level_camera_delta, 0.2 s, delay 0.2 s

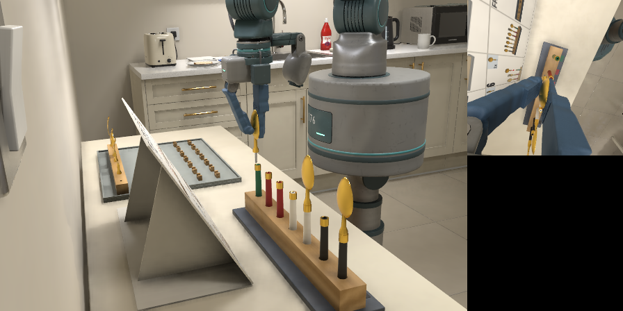R 35 232 891, 0 100 2, 95 -1 30, 8. Base. Camera 444, -1 30 95, 100 4 0

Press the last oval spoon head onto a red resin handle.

R537503449498497500492 B500500500
